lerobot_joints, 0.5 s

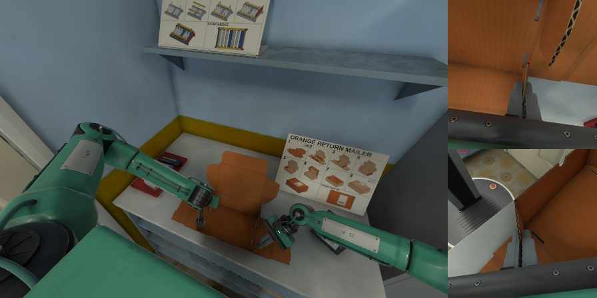R joints 62 28 -101 93 -74 54 -99, 414 3 51, -45 49 -75, 55 81 19, 2. L joints 75 51 -123 116 25 -59 101, 504 268 52, 46 6 -89, -9 100 1, 2. Torso joints 747. Base. Camera 132 35 766, 68 30 -66, 41 -91 0
{"right_j1.pos": 61.5, "right_j2.pos": 27.9, "right_j3.pos": -100.9, "right_j4.pos": 93.0, "right_j5.pos": -73.7, "right_j6.pos": 54.3, "right_j7.pos": -99.0, "right_grip.pos": 2, "left_j1.pos": 75.3, "left_j2.pos": 50.8, "left_j3.pos": -122.7, "left_j4.pos": 116.1, "left_j5.pos": 24.7, "left_j6.pos": -58.8, "left_j7.pos": 101.1, "left_grip.pos": 2, "t1.pos": 747.4, "forward.pos": 0.0, "left.pos": 0.0, "turn_left.pos": 0.0}

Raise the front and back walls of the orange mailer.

{"right_j1.pos": 55.9, "right_j2.pos": 29.1, "right_j3.pos": -96.8, "right_j4.pos": 86.7, "right_j5.pos": -60.9, "right_j6.pos": 55.8, "right_j7.pos": -93.7, "right_grip.pos": 0, "left_j1.pos": 63.9, "left_j2.pos": 52.3, "left_j3.pos": -123.1, "left_j4.pos": 116.7, "left_j5.pos": -11.5, "left_j6.pos": -63.7, "left_j7.pos": 114.7, "left_grip.pos": 0, "t1.pos": 747.6, "forward.pos": 0.1, "left.pos": -0.1, "turn_left.pos": 0.0}
